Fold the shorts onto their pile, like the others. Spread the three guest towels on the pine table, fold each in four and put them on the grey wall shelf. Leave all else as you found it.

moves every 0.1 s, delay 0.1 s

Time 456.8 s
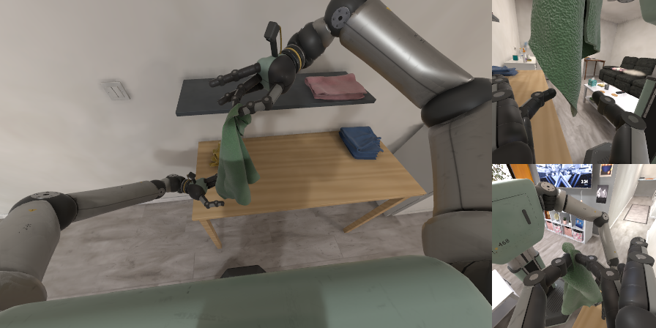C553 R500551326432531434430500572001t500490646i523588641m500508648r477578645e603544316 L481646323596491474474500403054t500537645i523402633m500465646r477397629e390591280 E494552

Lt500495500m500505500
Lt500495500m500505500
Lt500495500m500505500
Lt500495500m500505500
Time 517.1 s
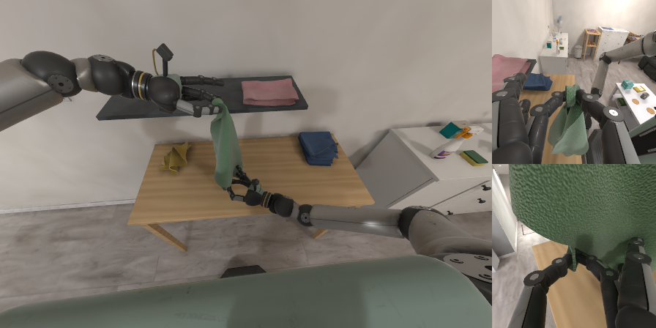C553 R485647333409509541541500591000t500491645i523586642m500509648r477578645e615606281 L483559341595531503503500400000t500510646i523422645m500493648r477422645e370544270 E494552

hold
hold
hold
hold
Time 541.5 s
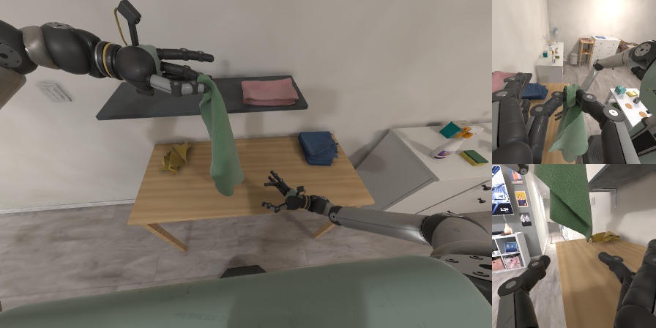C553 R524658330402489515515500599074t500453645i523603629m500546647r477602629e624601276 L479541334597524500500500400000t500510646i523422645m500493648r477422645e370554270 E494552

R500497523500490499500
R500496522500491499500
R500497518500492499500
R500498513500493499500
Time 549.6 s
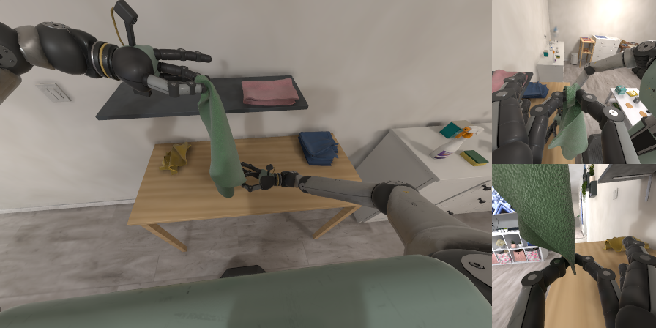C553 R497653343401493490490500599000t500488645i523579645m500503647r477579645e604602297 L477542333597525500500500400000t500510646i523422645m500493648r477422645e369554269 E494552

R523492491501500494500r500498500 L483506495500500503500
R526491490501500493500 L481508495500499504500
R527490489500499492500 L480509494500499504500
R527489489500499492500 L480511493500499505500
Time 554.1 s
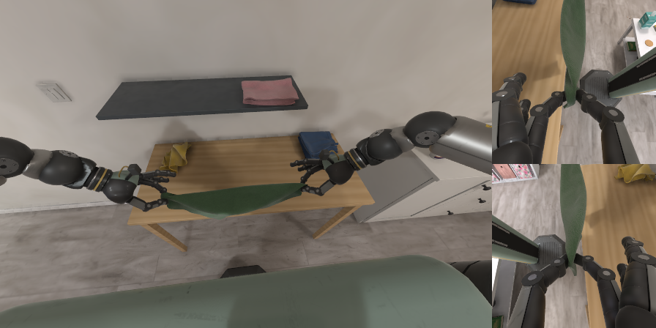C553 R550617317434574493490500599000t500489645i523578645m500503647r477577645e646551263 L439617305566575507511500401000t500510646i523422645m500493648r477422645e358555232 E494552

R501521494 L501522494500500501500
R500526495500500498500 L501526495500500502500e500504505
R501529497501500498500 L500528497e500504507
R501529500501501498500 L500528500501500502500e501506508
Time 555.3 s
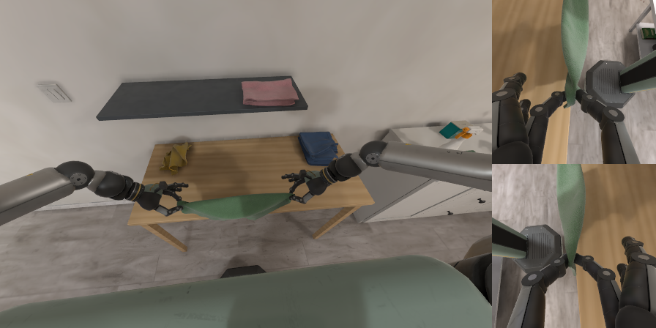C553 R549651327439579496491498600000t500489645i523578645m500503647r477577645e639556280 L437652315561579509512502401000t500510646i523422645m500493648r477422645e361565245 E494552

R498519522502501499500 L498519522502499502500
R498519523502501499500 L498519523502499502500
R498519523502502498500 L498519523502499502500
R498519523 L498520523501499502500
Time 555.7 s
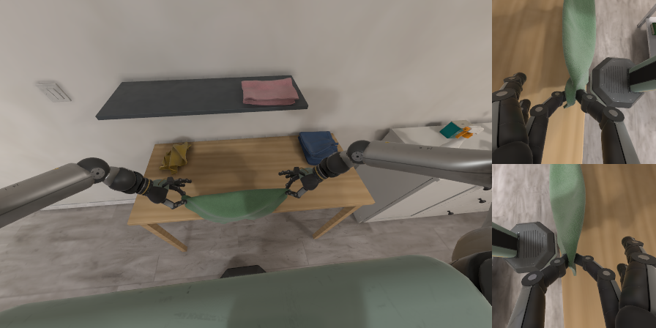C553 R548660337441581498492496600000t500489645i523578645m500503647r477577645e634560288 L437660326559580511513504401000t500510646i523422645m500493648r477422645e364570254 E494552

R498520523502501498500 L498520523501499502500
R498519523502501498500 L498519523502499502500
R498518523502501499500 L498518523502498502500e513508520
R498517523502501499500 L498517523502498502500
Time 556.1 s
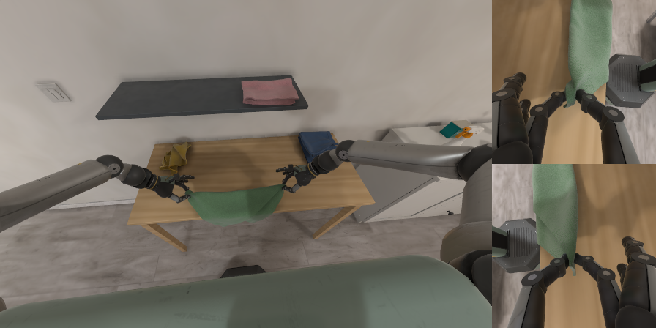C553 R547668347443582501493495600000t500489645i523578645m500503647r477577645e627564296 L436668335557581512514505401000t500510646i523422645m500493648r477422645e370576262 E494552

R499517523502501498500 L497516524502499502500
R498516525502501498500 L498516525502499502500
R498515525502502498500e478508518 L498515525502499503500
R498513523502502498500 L498513523
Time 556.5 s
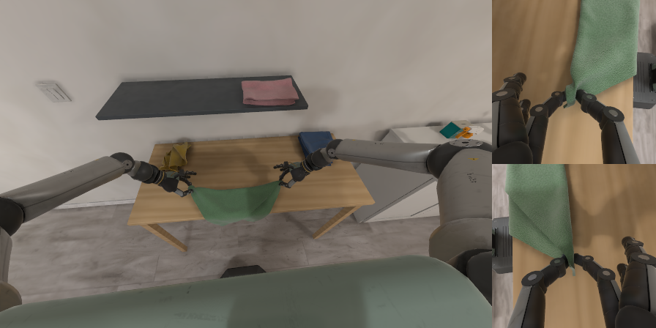C553 R546676358444583503494493600000t500489645i523578645m500503647r477577645e619569303 L434676346554583515516508402000t500510646i523422645m500493648r477422645e376579271 E494552

R498510520502501498500 L498510520501499502500
R499507514 L499507515501499502500
R499504510502501499500 L500504510501499501500
L500501504
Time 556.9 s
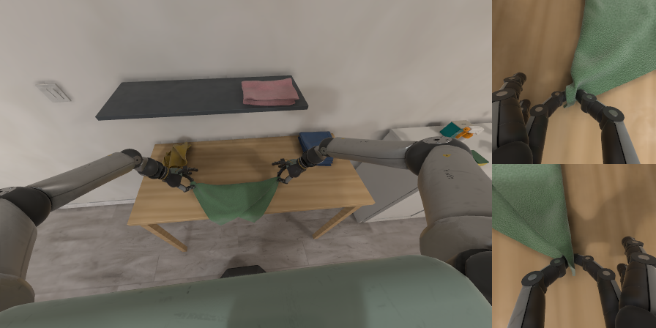C553 R545681367446584505496491599000t500489645i523578645m500503647r477577645e612572308 L433682355552584517516509402000t500510646i523422645m500492648r477422645e383582278 E494552

hold
R500499499
L500499499
hold
hold
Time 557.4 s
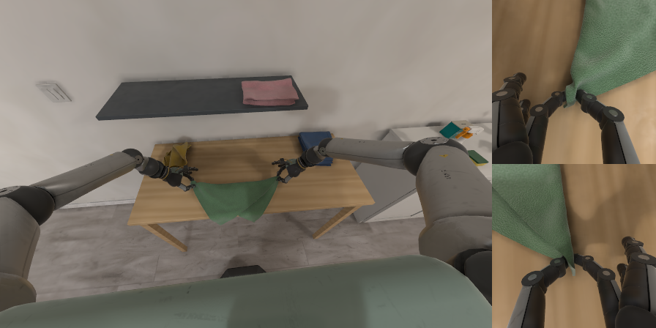C553 R545682368447584507496489599000t500489645i523578645m500503647r477577645e611573308 L433682356551584517517510402000t500510646i523422645m500492648r477422645e384583279 E494552

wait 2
Lt500472483i500499500m500540472
Lt500483490i500492496m500527483r500493496
Lt500501497i500483491m500503495r500486492
Lt500513499m500486499r500477485
Lt500515499i500487491m500484499
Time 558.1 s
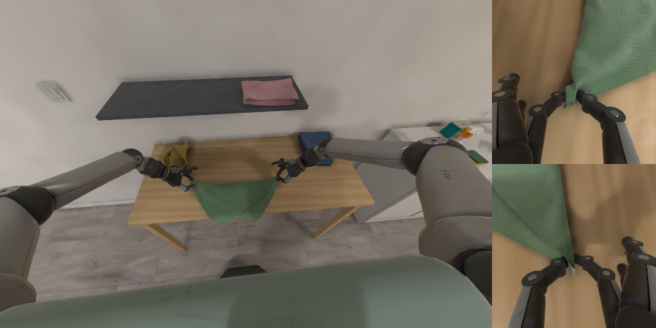C553 R545682368447584507496489599000t500489645i523578645m500503647r477577645e611573308 L433682356551584517517510402002t500511645i523411640m500491647r477413641e384583279 E494552

Lt500516500i500492494m500483500r500488491
Lt500508500i500496496m500492500
Lt500502500i500495496m500498500
hold
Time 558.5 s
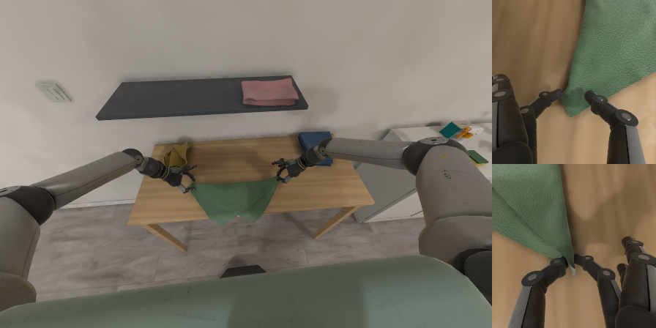C553 R545682368447584507496489599000t500489645i523578645m500503647r477577645e611573308 L433682356551584517517510402032t500526645i523404634m500476646r477397629e384583279 E494552

hold
Li500496496
Li500497497
Li500497497
L499498499t500503500i500497498m500497500
L497493499t500506500m500494500
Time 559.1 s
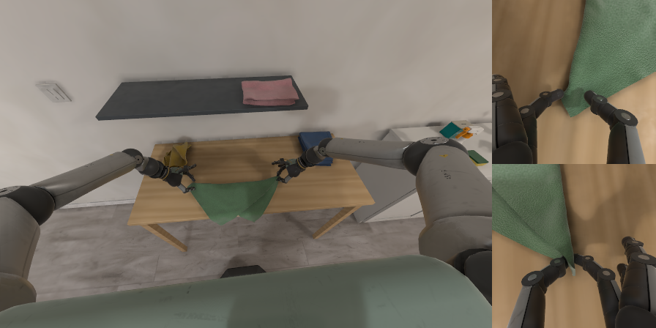C553 R545682368447584507496489599000t500489645i523578645m500503647r477577645e611573308 L433682356551584517517510402031t500525645i523401632m500477646r477397629e384583279 E494552

L494488498t500510500i500497497m500491500
L491482496t500511500m500489500
L490478495501501500500t500510500m500490500
L490476493506503502500
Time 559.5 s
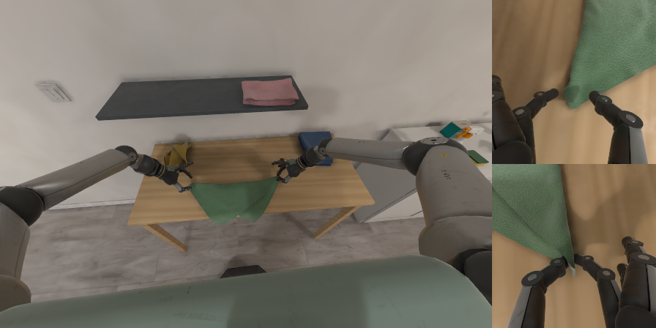C553 R544682368447584507496489599000t500489645i523578645m500503647r477577645e611573308 L430676356551584518517510402049t500534645i523398629m500467646r477397629e381580277 E494552

L492476491510505503500e481486482
L494478487512506503500e480486477
L495479484514507503500
L496481481514507503500
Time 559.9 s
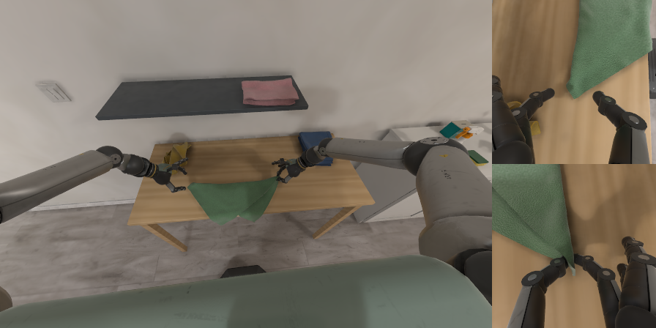C553 R545682368447584507496489599000t500489645i523578645m500503647r477577645e611573308 L427667352549583525510523403059t500539645i523397629m500462646r477397629e372574268 E494552

L497483479514507503500
L498486479514507503500
L499489479514507503500
L501494479514507503500
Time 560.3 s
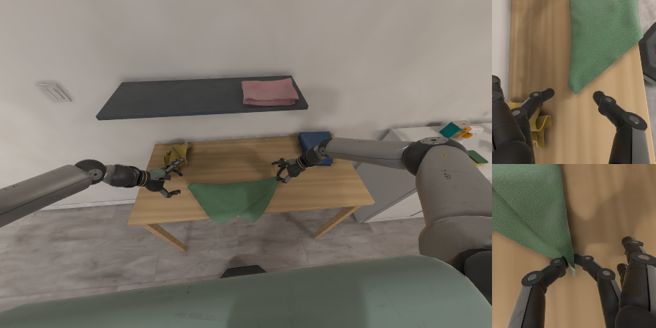C553 R545682368447584507496489599000t500489645i523578645m500503647r477577645e611573308 L425660343548579539496546411059t500539645i523397629m500462646r477397629e365570254 E494552

L502498480514507503500
L503500479514507503500
L503500479514507503500
L504501478515507503500
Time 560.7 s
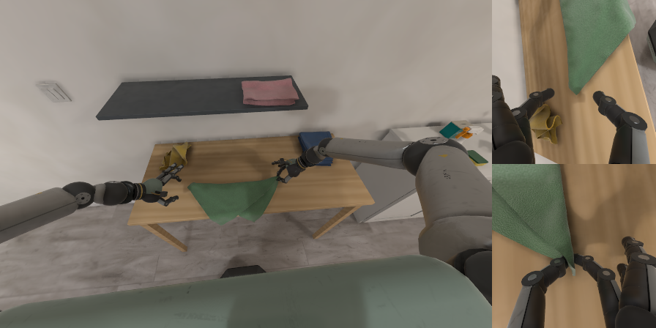C553 R545682369447584507496489599000t500489645i523578645m500503647r477577645e611573309 L426659336548573549485561422059t500539645i523397629m500462646r477397629e361568242 E494552

L504501478515507503500
L504502478514507503500
L504502477514507503500
L505502477514507503500
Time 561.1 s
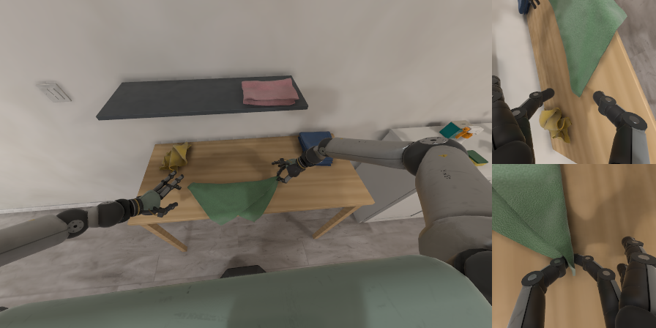C553 R545682369447584507496489599000t500489645i523578645m500503647r477577645e611573309 L428659326550563559472577442059t500539645i523397629m500462646r477397629e359566233 E494552

L504502478515506504500
L505503478514506503500
L505503479514507503500
L505504480515507503500
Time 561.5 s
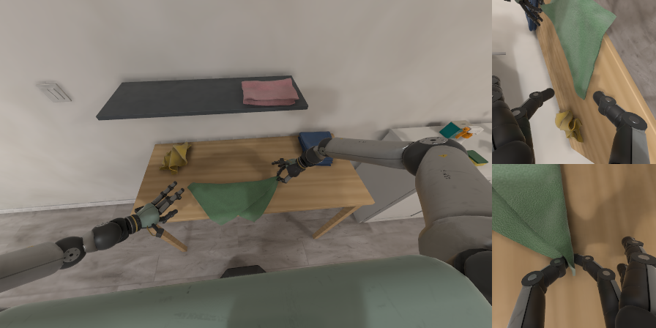C553 R545682369447584507496489599000t500489645i523578645m500503647r477577645e611573309 L430661316553553566463585463059t500539645i523397629m500462646r477397629e359566228 E494552

L506505479514507503500
L507507479514507504500
L508510478515507504500
L510513477515507503500
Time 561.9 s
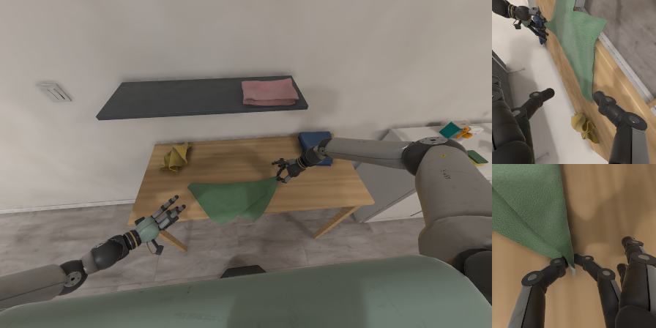C553 R545682369447584507496489599000t500489645i523578645m500503647r477577645e611573309 L433663308558541570454588486059t500539645i523397629m500462646r477397629e360569226 E494552

L511516477514506503500e507524510
L512518479514506503500e508526510
L513519483514507504500
L513521485514507504500
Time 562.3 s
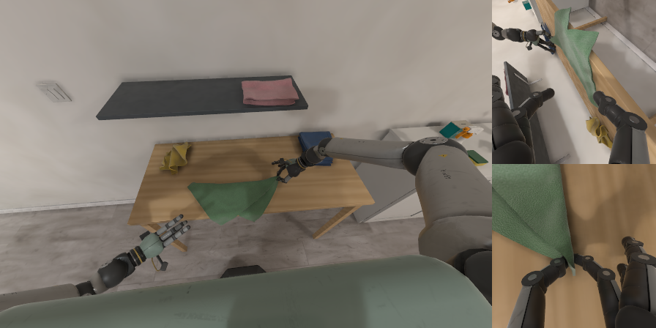C553 R545682369447584507496489599000t500489645i523578645m500503647r477577645e611573309 L437669299563530572450586507059t500539645i523397629m500462646r477397629e362579229 E494552

L513521488514506503500
L514522492513506503500
L515523496513506503500
L517525499512506503500
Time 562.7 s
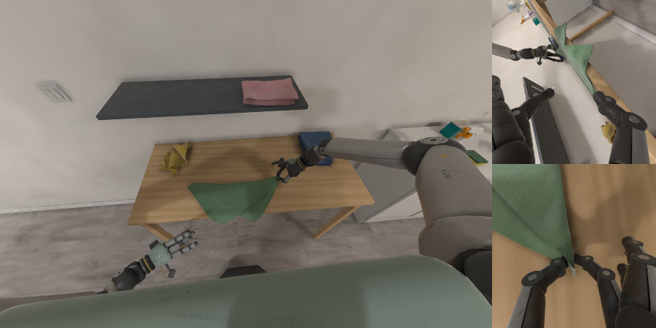C553 R545682369447584507496489599000t500489645i523578645m500503647r477577645e611573309 L444680294570518569447578533059t500539645i523397629m500462646r477397629e369593232 E494552

L519526501510505503500
L519525501508504503500
L517522501507503502500
L513517501506502502500
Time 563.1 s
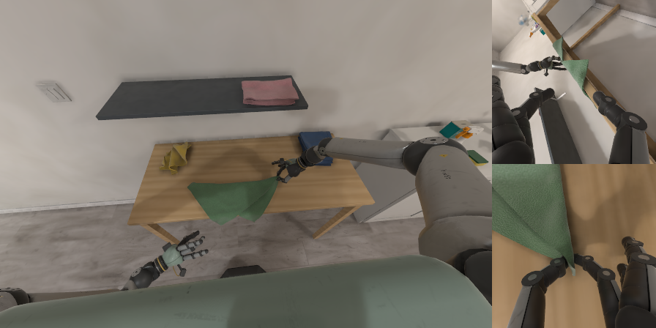C553 R544682369447584507496489599000t500489645i523578645m500503647r477577645e611573309 L452691295574511566447570548059t500539645i523397629m500462646r477397629e379608235 E494552

L510512500504501501500
L505505499
hold
L499499500500500501500
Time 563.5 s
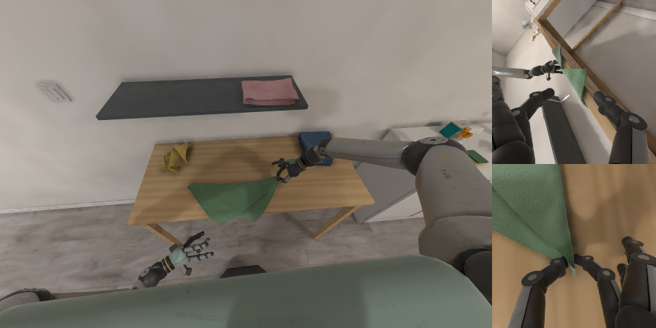C553 R544682369447584507496489599000t500489645i523578645m500503647r477577645e610573309 L455695295575508565447567552059t500539645i523397629m500462646r477397629e386615235 E494552

hold
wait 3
L500500500
hold
hold
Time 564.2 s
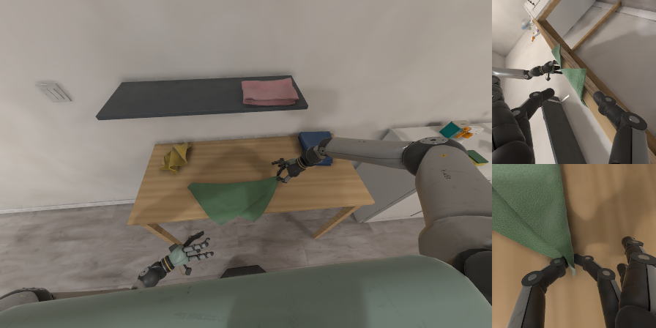C553 R544682369447584507496489599000t500489645i523578645m500503647r477577645e611573309 L455695295575509565447567552059t500539645i523397629m500462646r477397629e386615235 E494552

hold
L502500501
L505500503
L508500506
L511500508e506503510
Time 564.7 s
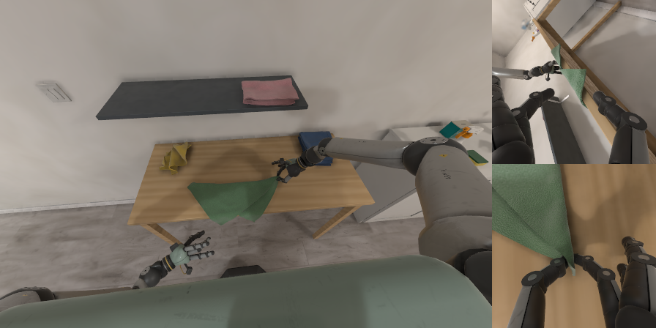C553 R544682369447584507496489599000t500489645i523578645m500503647r477577645e611573309 L456696296575509565447567552059t500539645i523397629m500462646r477397629e386615236 E494552

L513501510
L515501512
L516501512
L516501512
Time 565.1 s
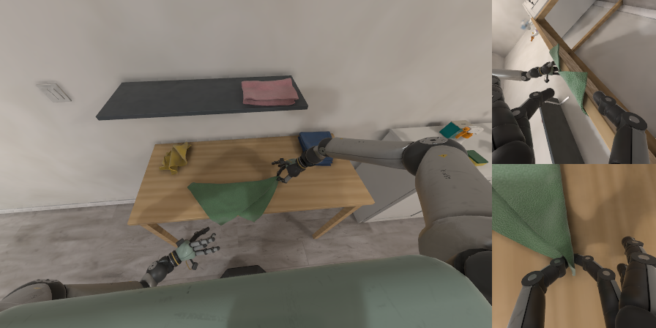C553 R544682369447584507496489599000t500489645i523578645m500503647r477577645e610573309 L461696300575509565447567552059t500539645i523397629m500462646r477397629e389617239 E494552

L515501512
L515501512
L513501510
L512501508
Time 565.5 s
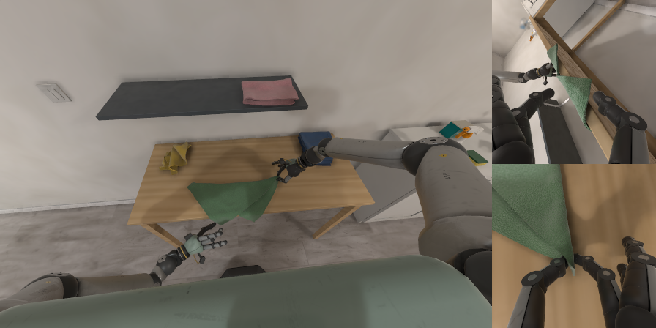C553 R544682369447584507496489599000t500489645i523578645m500503647r477577645e610573309 L468697307575509565447567552059t500539645i523397629m500462646r477397629e393619243 E494552

L509500506
L506500505
hold
hold
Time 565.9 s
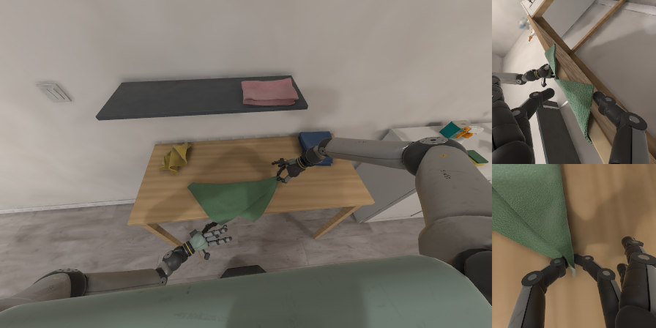C553 R544682369447584507496489599000t500489645i523578645m500503647r477577645e610573309 L472698310575509565447567552059t500539645i523397629m500462646r477397629e395620244 E494552

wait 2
L500499499t500499500m500501500
Lt500495500m500504500
Lm500505500
Lt500495500m500505500
Lt500495500m500505500
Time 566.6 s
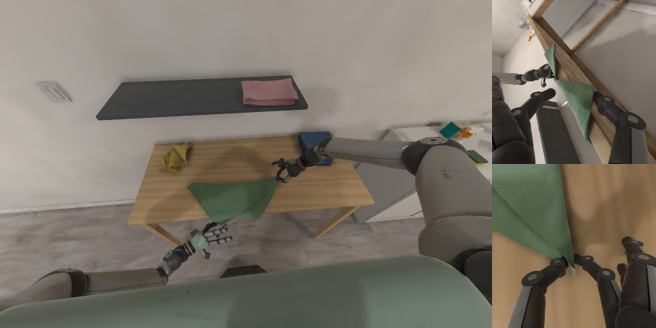C553 R544682369447584507496489599000t500489645i523578645m500503647r477577645e610573309 L472698310575509565447567552054t500536645i523397629m500465646r477397629e395620245 E494552

Lt500495500m500505500
Lt500495500m500505500
Lt500495500m500505500
Lt500495500m500505500
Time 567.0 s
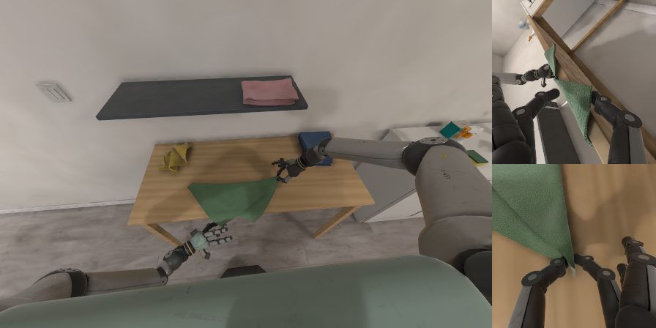C553 R544682369447584507496489599000t500489645i523578645m500503647r477577645e610573309 L472698310575509565447567552042t500531645i523397629m500471646r477397629e395620245 E494552

Lt500495500m500505500
Lt500495500m500505500
Lt500495500m500505500
Lt500495500m500505500
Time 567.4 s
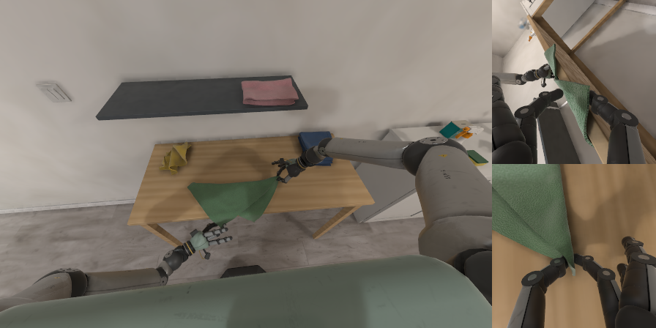C553 R544682369447584507496489599000t500489645i523578645m500503647r477577645e610573309 L472698310575509565447567552033t500526645i523397629m500476646r477397629e395620245 E494552

Lt500495500m500505500
Lt500495500m500505500
Lt500495500m500505500
Lt500495500m500505500
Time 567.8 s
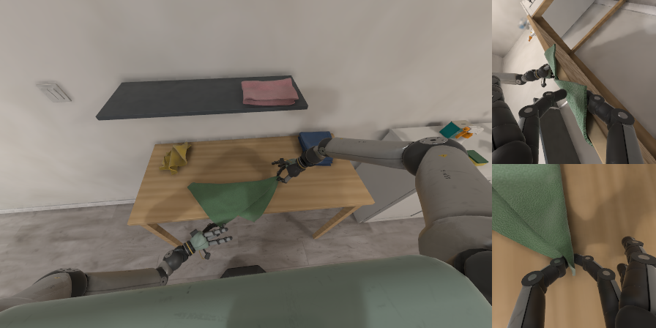C553 R544682369447584507496489599000t500489645i523578645m500503647r477577645e610573309 L472698310575509565447567552022t500521645i523397629m500481646r477397629e395620245 E494552

Lt500495500m500505500
Lt500495500m500505500
Lt500495500m500505500
Lt500495500m500505500
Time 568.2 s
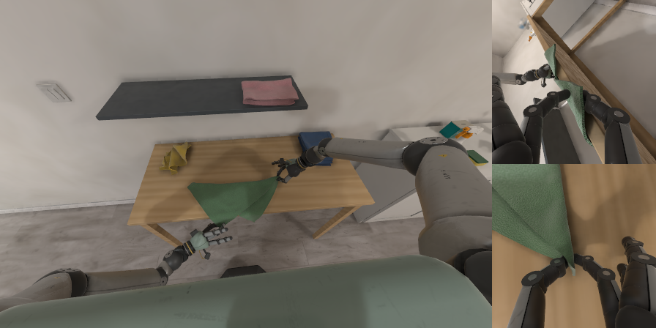C553 R544682369447584507496489599000t500489645i523578645m500503647r477577645e610573309 L472698310575509565447567552011t500515645i523397629m500487646r477397629e395620245 E494552

Lt500495500m500505500
Lt500495500m500505500
Lt500495500m500505500
Lt500494500m500506500
Lt500493499m500507499
Lt500494497m500509496
Lt500483492i500504504m500525487r500503502
Lt500474485i500506505m500537476r500506505
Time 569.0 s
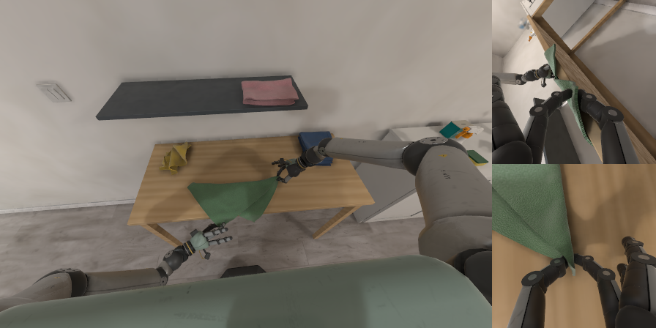C553 R544682369447584507496489599000t500489645i523578645m500503647r477577645e610573309 L472698310575509565447567552001t500510647i523397629m500491649r477397629e395620245 E494552

Lt500471483i500506505m500541471r500506505
Li500506505r500506505
Li500506505r500506505
Li500507505r500507505
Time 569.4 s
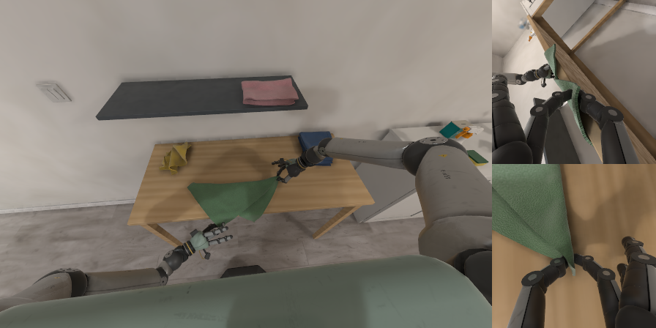C553 R544682369447584507496489599000t500489645i523578645m500503647r477577645e610573309 L472698310575509565447567552000t500509646i523403634m500493648r477404634e395620245 E494552

Li500506504r500507505
hold
Li500505503r500504503
Li500506503r500502501
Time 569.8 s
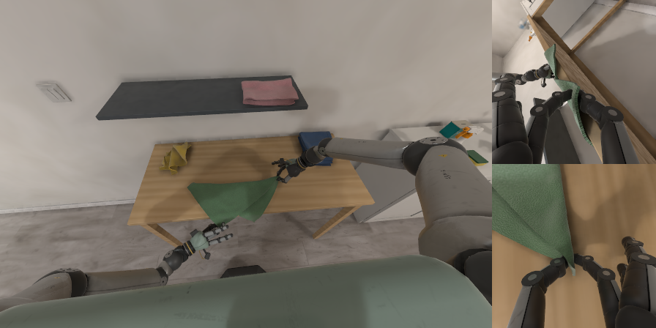C553 R544682369447584507496489599000t500489645i523578645m500503647r477577645e610573309 L472698310575509565447567552000t500509646i523411639m500493648r477411640e395620245 E494552

hold
Li500505502r500499499
Li500505502
R500497498 L500495499499500500500i500505502
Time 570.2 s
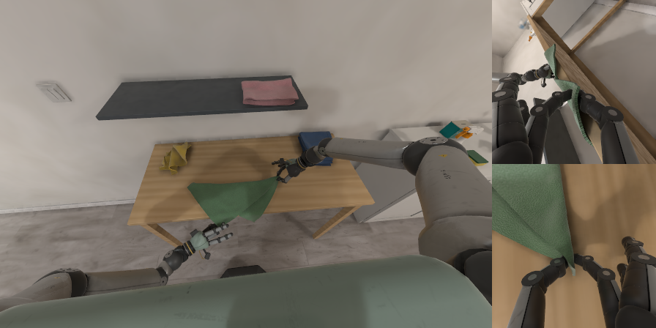C553 R544682369447584507496489599000t500489645i523578645m500503647r477577645e610573309 L472698310575509565447567552000t500509646i523417643m500493648r477416643e395620245 E494552

R499495497 L500489498497499499500i500504502
R497493496499499501500 L499482497495498499500
R497491495 L499476495494498499500
R497489494 L499471495493497498500e476477504
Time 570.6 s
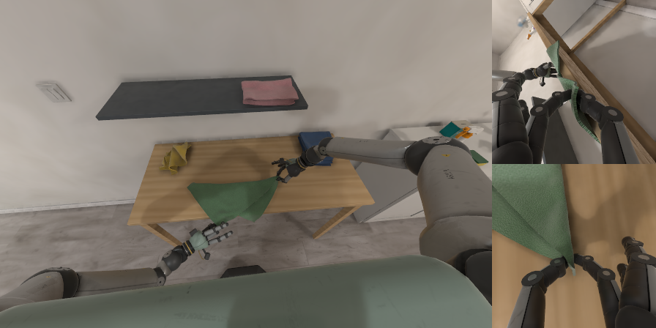C553 R544681368446584506496490599000t500489645i523578645m500503647r477577645e611572308 L472693310574511566447570548000t500509646i523422645m500493648r477416643e390616245 E494552

R497487492499500501500 L498469495491497498500
R497484491 L497469498489496497500
R498483490499499501500 L497471500488495497500
R498483489499499501500 L496473501487495497500
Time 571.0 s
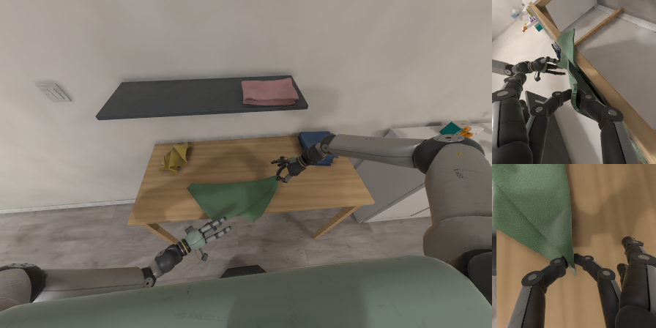C553 R543675365445583505496491600000t500489645i523578645m500503647r477577645e614569307 L472681308571518568447577535000t500508646i523422645m500493648r477416643e379605245 E494552

R499482489 L494474501486495496500
R499482489499499501500e507487496 L493475502486495496500
R499481487e508488495 L492476503487495497500
R499480487499499501500 L491477503486495497500
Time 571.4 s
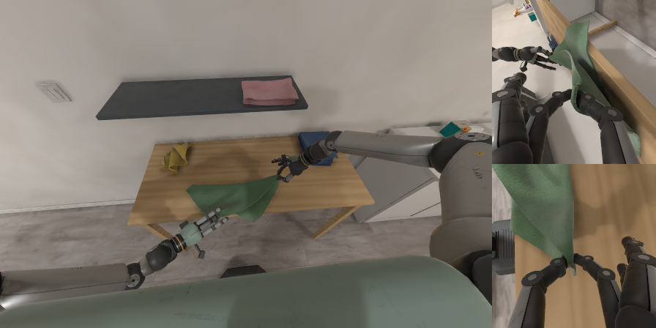C553 R542668360444583503495492600000t500489645i523578645m500503647r477577645e619565304 L469670309566529569449585513000t500508645i523422645m500493648r477416643e371595243 E494552

R500480487499500501500 L491478503486495497500
R499480487499500501500 L491477503486494497500
R500481486499499501500 L492478501486494497500
R500480487499499501500 L492478500486495497500
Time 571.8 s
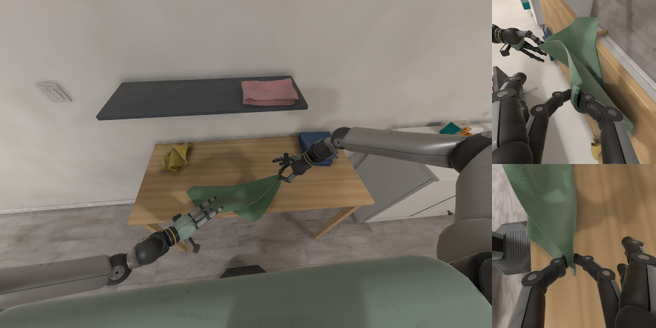C553 R542660355443582502494494600000t500489645i523578645m500503647r477577645e624561300 L465660311562540567453588490000t500508645i523422645m500494648r477416643e365584240 E494552

R499480487 L492478500486495497500
R499480487499499501500 L492478500486495497500
R499480487 L492478500486495497500
R499480486499500501500 L492479500486494497500
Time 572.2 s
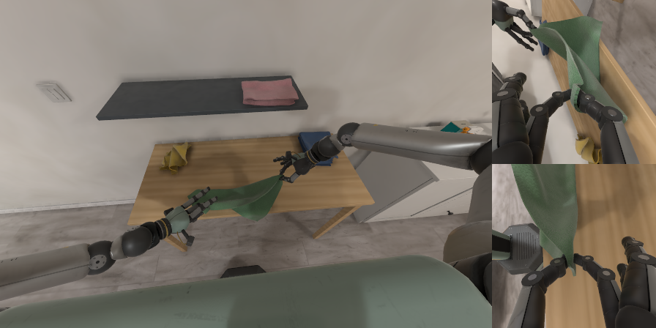C553 R542651350442581500493495600000t500489645i523578645m500503647r477577645e628558296 L461651311559551562460586468000t500508645i523422645m500493648r477416643e361573236 E494552

R499480486499500501500e507490492 L492480500486494497500
R499480486 L492480500486495497500
R499480486499499501500 L491480500485495497500
R499479486 L491480500485494497500
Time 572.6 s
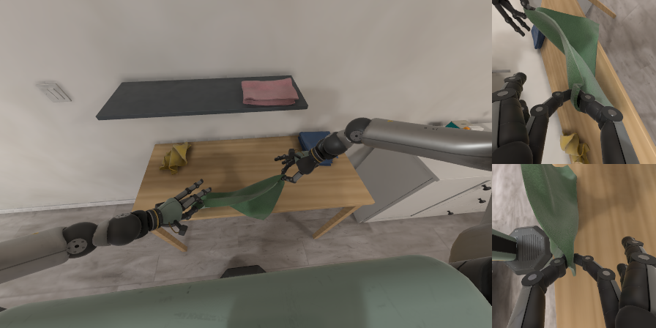C553 R542642344441581500493495600000t500489645i523578645m500503647r477577645e632554292 L458642312557561556468579447000t500507645i523422645m500493648r477416643e359565233 E494552

R499480485 L492481500485494497500
R499480486499499501500 L493481499486495497500
R499481486 L493481499486495497500
R499481486 L493482499485494497500
